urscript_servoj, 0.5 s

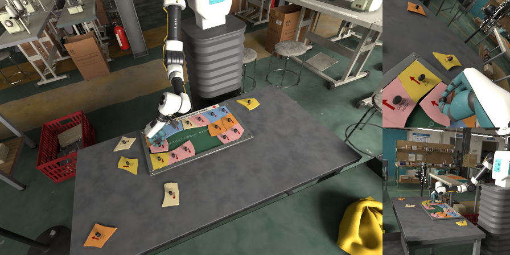R joints 22 19 62 -19 -79 84, 464 -501 42, 0 0 -100, 5 -100 0, 2, tips 14 33 124, 16 57 125, 7 44 66, -10 42 58, -22 41 53. Torso joints 445. Base. Camera 1087 -470 737, -68 15 -72, 34 93 -13
servoj([0.3789, 0.3338, 1.0748, -0.3361, -1.3702, 1.4629])
rq_move(249)
set_thumb([0.014, 0.033, 0.124])
set_index([0.016, 0.057, 0.125])
set_middle([0.007, 0.044, 0.066])
set_ring([-0.010, 0.042, 0.058])
set_little([-0.022, 0.041, 0.053])
set_torso([0.445])
set_base([0.000, 0.000, 0.0000])

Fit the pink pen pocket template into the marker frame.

servoj([0.4101, 0.3099, 0.9852, -0.4059, -1.3489, 1.5310])
rq_move(255)
set_thumb([0.016, 0.040, 0.122])
set_index([0.017, 0.051, 0.123])
set_middle([0.006, 0.044, 0.065])
set_little([-0.021, 0.041, 0.053])
set_base([0.000, 0.000, -0.0001])
